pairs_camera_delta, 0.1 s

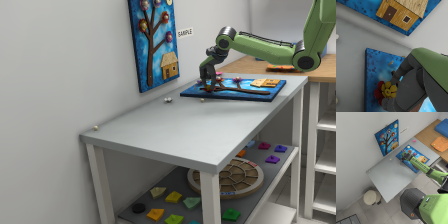R 168 -110 1323, 10 94 33, -51 -24 83, 16, tips 15 25 124, 15 68 126, 6 44 71, -10 41 63. Base. Camera 379, -10 -94 -32

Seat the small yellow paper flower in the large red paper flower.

position x=+0 y=+0 z=+0 rotation rx=-0.1 ry=+0.0 rz=+0.0 grip=+2 thumb thumb_x=+0 thumb_y=-2 thumb_z=+0 index index_x=+0 index_y=+2 index_z=+0 middle middle_x=+0 middle_y=+0 middle_z=+1 ring ring_x=+0 ring_y=+0 ring_z=+0 | base forward=+0 left=+0 turn_left=+0.0
